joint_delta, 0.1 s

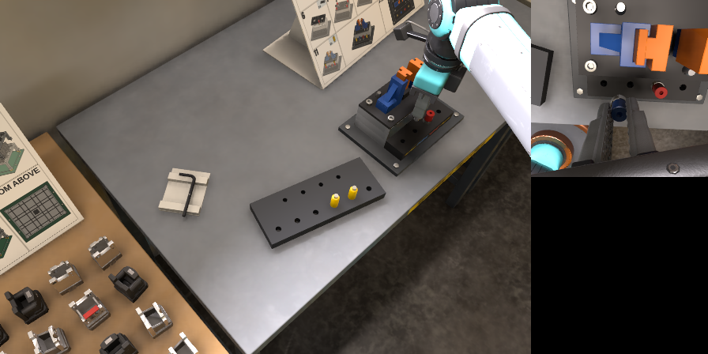R joints 45 7 90 0 83 132, 542 -473 123, 0 0 -100, 7 -100 0, 15. Camera 428 200 823, 32 -44 -84, -81 -59 0

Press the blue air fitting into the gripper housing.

R510509523496465491485
